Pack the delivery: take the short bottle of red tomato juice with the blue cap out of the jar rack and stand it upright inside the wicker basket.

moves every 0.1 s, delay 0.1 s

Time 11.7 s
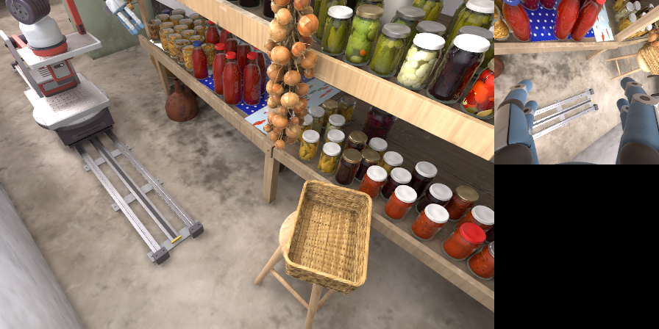C548 R374641582555583488542461418126t518426647i518574647m482574647r482426647e275521600

hold
R502501503499496500500t500504500i500496500m500496500r500504500
R505503507496491499500t500507500i500493500m500493500r500507500
R508506512492483499500t500510500i500490500m500490500r500510500
R511509517489476498500t500510500i500490500m500490500r500510500
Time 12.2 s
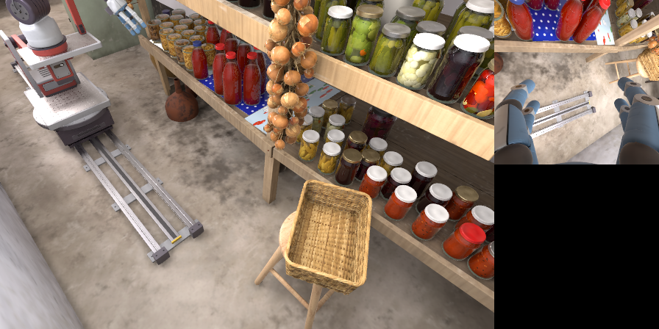C548 R375642583557582490548458423121t518432647i518568647m482568647r482432647e276521600

R513511521487473497500t500509500i500490500m500490500r500510500
R514511522486472496500t500507500i500489500m500489500r500511500
R514511522485472496500t500505500i500489500m500489500r500511500
R513511523484472495500t500505500i500489500m500489500r500511500
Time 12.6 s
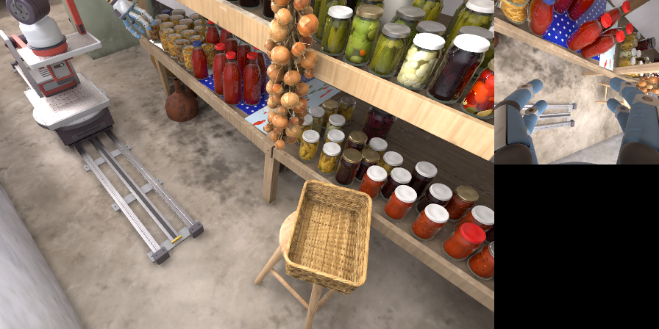C548 R381646592562578497569443455097t518443647i518555647m482555647r482445647e282522600

R513511524484472495500t500506500i500489500m500489500r500511500
R513512524484472495500t500507500i500496500m500496500r500504500
R514512524483473495500t500508500i500496500m500496500r500504500
R513512525482473494500t500509500i500497500m500497500r500503500
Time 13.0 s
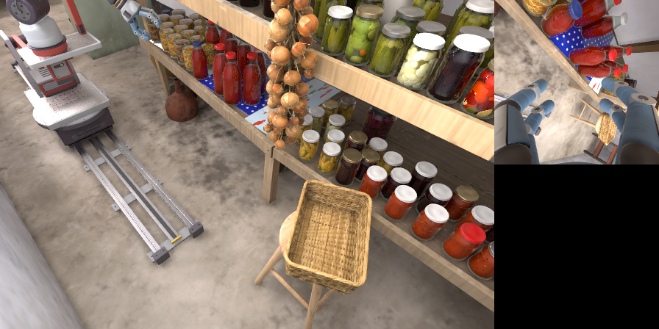C548 R386650601567574506574433498079t518450647i518545647m482545647r482455647e290525601

R513511525482474494500t500501500i500492499m500492499r500508499
R513512525482474494500t500512499i500475496m500475496r500525496
R513512525482475494500t500499500i500500499m500500499r500500499
R512513526482476493500t500502500i500506501m500506501r500494501
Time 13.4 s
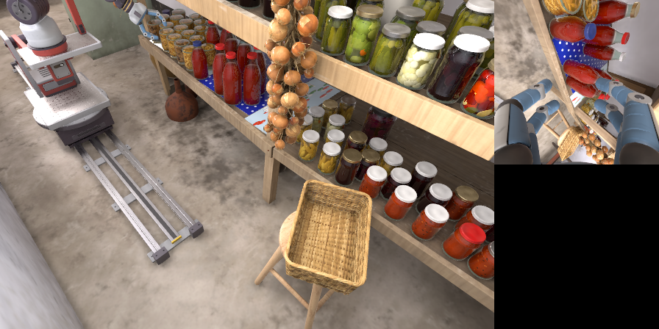C548 R391655612570570512561432540055t518460647i518531645m482531645r482469645e298529603

R511512526481477493500t500502500i500508502m500508502r500492502
R511513527481477493500t500501500i500505501m500505501r500495501
R512512527481478493500t500499500i500502500m500502500r500497500
R512513527481478493500
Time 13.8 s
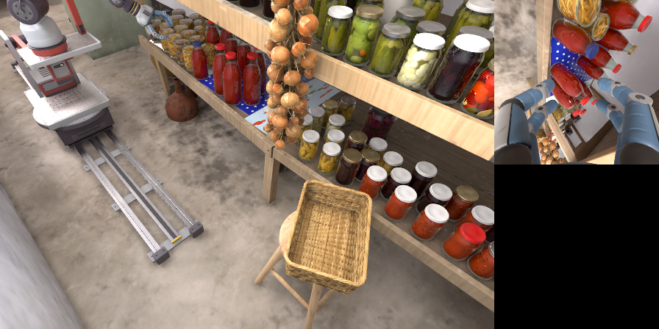C548 R396660623572567518536442573064t518460647i518540647m482540647r482460647e306533607

R511513527480478492500
R511513527479479492500i500501500m500501500
R510513528479479492500
R510513528479479492500
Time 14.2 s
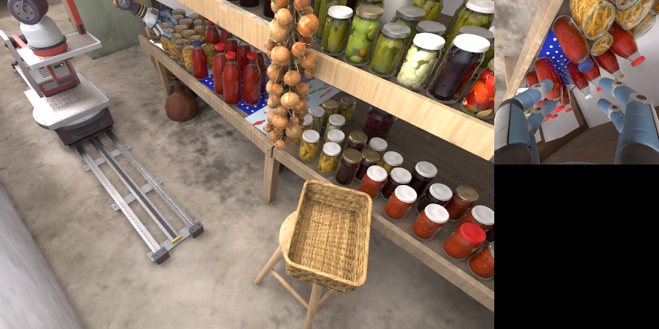C548 R401665634573565520506464593068t518458647i518541647m482541647r482458647e314538613

R510513526481481492500
R509511525482483492500
R507509521485485493500
R505507516488489495500
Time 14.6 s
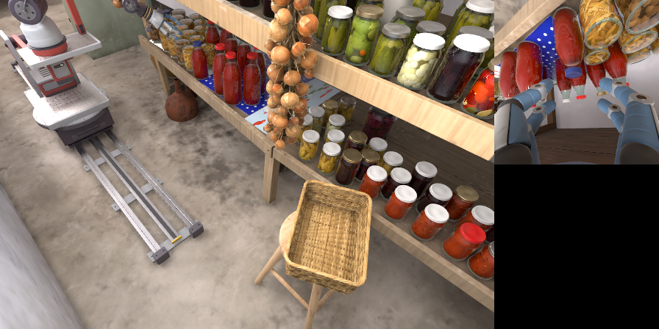C548 R404670644575562523478491597068t518458647i518542647m482542647r482458647e319544620

R504504509493493497500
hold
R500501500
R499500500500500500500
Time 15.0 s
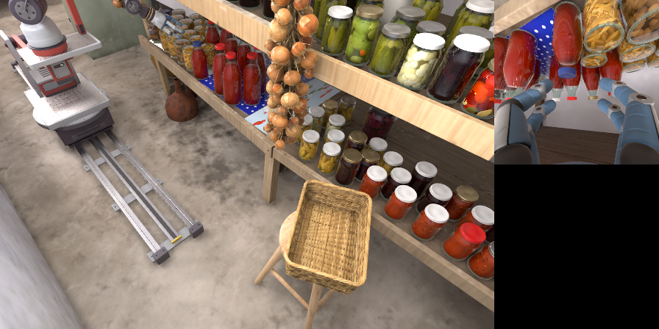C548 R406671648575562524470500595068t518458647i518542647m482542647r482458647e321546622

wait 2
R509506499t500502500i500498500m500498500r500502500
R519512497500500499500t500505500i500495500m500495500r500505500
R529519497
R533521498500500498500t500505500i500495500m500495500r500505500
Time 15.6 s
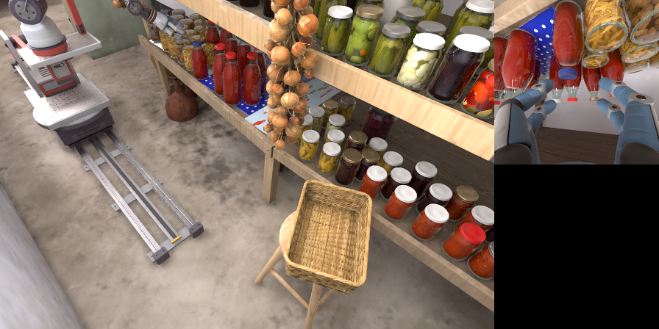C548 R409674647575561524469500595064t518460647i518540647m482540647r482459647e324549622

R534523500t500503499i500495499m500495499r500505499
R531522502501500499500t500511498i500485497m500485497r500515497
R526518503501500499500t500501500i500499500m500499500r500501500
R520515503t500500501i500501501m500501501r500499501
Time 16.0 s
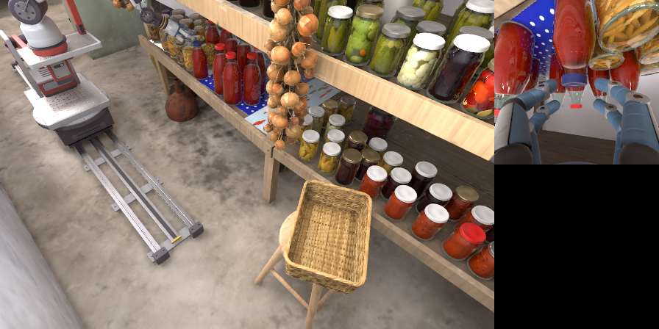C548 R422682647576560524469500595050t518466646i518532646m482532646r482467646e334560623

R515510503t500500501i500501501m500501501r500499501
R511508503500500499500t500505500i500496500m500496500r500504500
R506504502i500495500m500495500r500505500
Rt500505500i500495500m500495500r500505500
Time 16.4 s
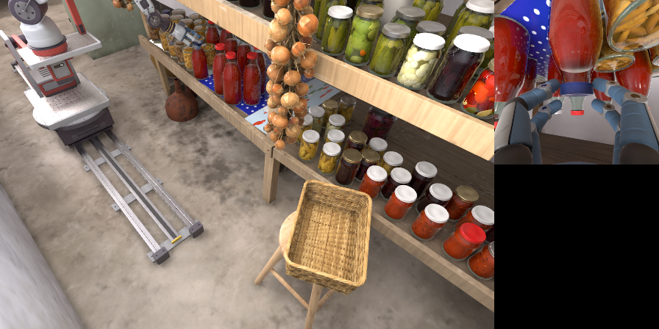C548 R429687649577559525469500595046t518469647i518531647m482530646r482469646e338566623

Rt500505500i500495500m500495500r500504500
Rt500501500i500499500m500495500r500505500
Rt500499500i500501500m500495500r500504500
Rm500495500r500504500
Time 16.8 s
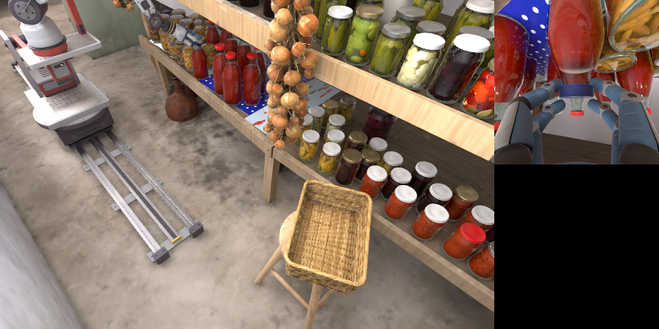C548 R430688649577559525469500595039t518473647i518527647m482525646r482474646e339567624

Rm500495500r500504500
Rm500495500r500504500
Rm500495500r500504500
Rm500495500r500504500
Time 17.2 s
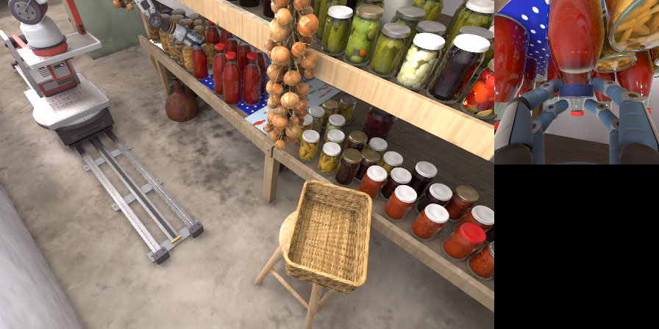C548 R429688649577559525469500595041t518471647i518528647m482519646r482479646e339567624

Rm500495500r500504500
Rm500495500r500504500
Rm500495500r500504500
Rm500495500r500504500
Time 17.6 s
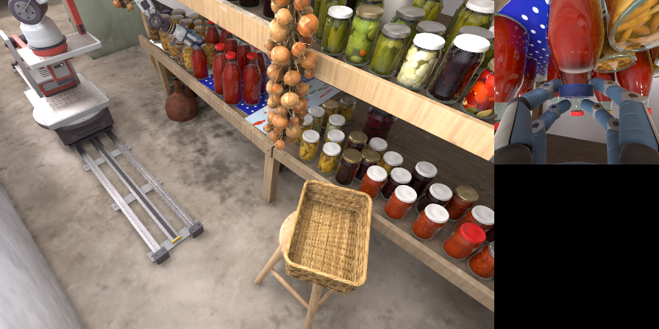C548 R429688649577559525469500595041t518471647i518529647m482513647r482484646e339567624

Rm500495500r500504500
Rm500495500r500504500
Rm500495500r500504500
Rr500505500
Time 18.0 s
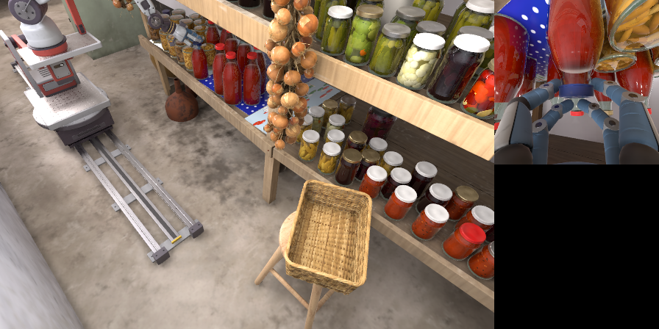C548 R429688649577559525469500595041t518471647i518529647m482508647r482488646e339567624

Rr500505500
Rr500505500
Rt500502499i500498499m500498499r500502499
Rt500512497i500484496m500484492r500514493
Rt500518495i500476492m500477487r500521488
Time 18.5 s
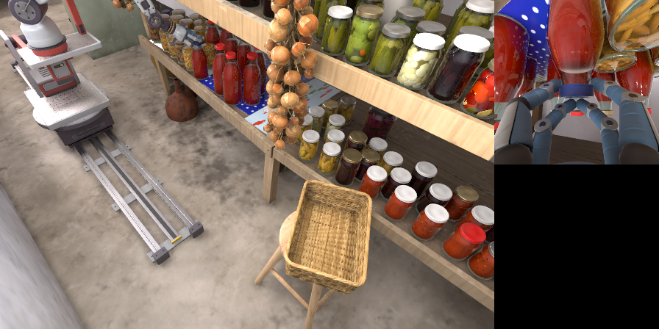C548 R429688649577559525469500595041t518472647i518528647m482506647r482492647e339567624

Rt500516495
Rt500515495i500479493m500478488r500521489
Ri500479493
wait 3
R499491500500501500500
R499483499
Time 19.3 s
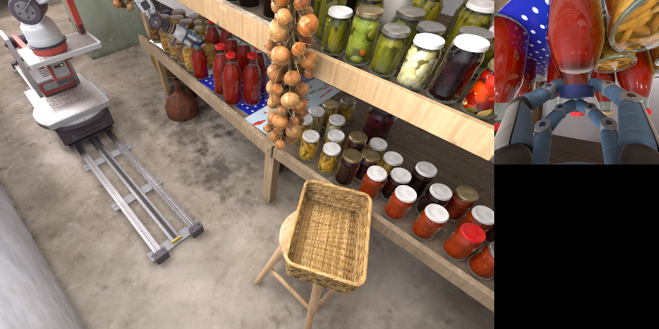C548 R430688649577559525469500595033t519475646i518525646m482503646r482493646e339567624

R497471497500502500500t499516494i500476491m500476486r500523487
R493465492500502501500t499519493i500471489m500472483r500527484
R481463482500502501500t499522492i500467486m500468479r500531481
R471470471499502501500t500525490i500463483m500465475r500535477
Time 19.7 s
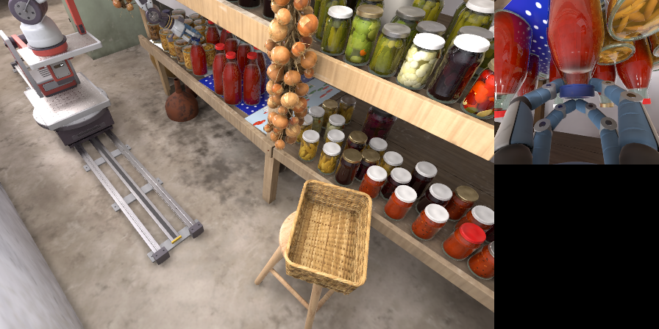C548 R428679648577559523471500596033t519476646i518525646m482503646r482493646e334560623

R465477464499503501500t500528488i500459479m500462471r500538473
R464482461499503502500t500530486i500456476m500459467r500541469
R464481459500503502500
R466478459500503501500
